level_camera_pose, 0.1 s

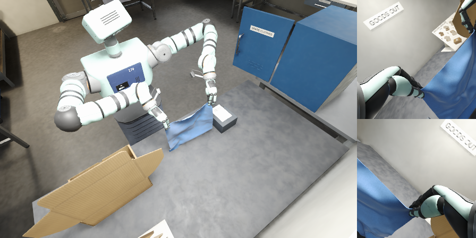R -104 677 477, 21 97 -9, 57 -20 -79, 0, tips 12 35 105, 18 43 106, 3 41 105. L 107 679 611, -8 96 -28, -33 24 91, 0, tips 11 -33 106, 17 -42 105, 3 -41 106. Base. Camera 925, -6 79 61, 100 7 0
R474669369521597491557480421000t500500500i500500500m500500500 L527670403492596472467524591000t500500500i500500500m500500500 B500500500

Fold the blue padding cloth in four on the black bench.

R475672367521597491557480420000t502514495i499492497m501496498 L528673400493596472467524591000t503482495i499510496m501506497
